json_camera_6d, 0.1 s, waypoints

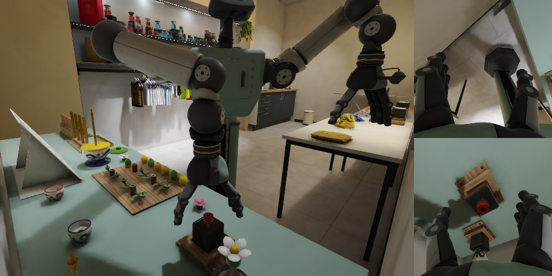R 3 177 505, 2 96 28, 95 -10 29, 126, tips 0 -73 145, 23 71 147, 0 71 147, -23 71 147. L 436 -54 612, -2 96 27, -100 1 -9, 126, tips 0 76 145, 23 -74 147, 0 -74 147, -23 -74 147. Base. Camera 412, 2 -96 -27
{"right": {"position": [0.003, 0.177, 0.505], "rotation": [-0.307, -0.262, 0.915, 0.951, -0.103, 0.290], "gripper": 0.126, "thumb": [0.000, -0.073, 0.145], "index": [0.023, 0.071, 0.147], "middle": [0.000, 0.071, 0.147], "ring": [-0.023, 0.071, 0.147]}, "left": {"position": [0.436, -0.054, 0.612], "rotation": [0.088, 0.273, -0.958, -0.996, 0.007, -0.089], "gripper": 0.126, "thumb": [0.000, 0.076, 0.145], "index": [0.023, -0.074, 0.147], "middle": [0.000, -0.074, 0.147], "ring": [-0.023, -0.074, 0.147]}, "base": [0.000, 0.000, 0.000]}

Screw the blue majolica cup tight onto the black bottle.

{"right": {"position": [-0.006, 0.134, 0.493], "rotation": [-0.308, -0.259, 0.916, 0.951, -0.108, 0.289], "gripper": 0.103, "thumb": [0.000, -0.060, 0.145], "index": [0.023, 0.058, 0.147], "middle": [0.000, 0.058, 0.147], "ring": [-0.023, 0.058, 0.147]}, "left": {"position": [0.437, -0.055, 0.612], "rotation": [0.088, 0.272, -0.958, -0.996, 0.008, -0.089], "gripper": 0.126, "thumb": [0.000, 0.076, 0.145], "index": [0.023, -0.074, 0.147], "middle": [0.000, -0.074, 0.147], "ring": [-0.023, -0.074, 0.147]}, "base": [0.000, 0.000, 0.000]}
